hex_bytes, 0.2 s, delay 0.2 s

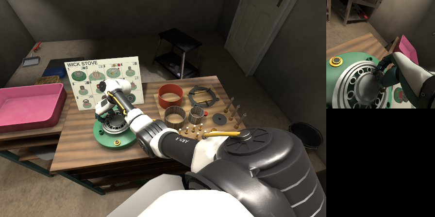R -298 662 450, -8 100 3, -94 -7 -34, 16, tips 15 32 123, 24 63 125, 6 63 125, -10 41 65, -22 39 59. Base. Head -39 52. Camera 775, 0 79 62, 100 0 0

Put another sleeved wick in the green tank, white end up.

86E6FA75A7F2816778C027FF84C7F2800800800800800800800800800800800800800800800800800
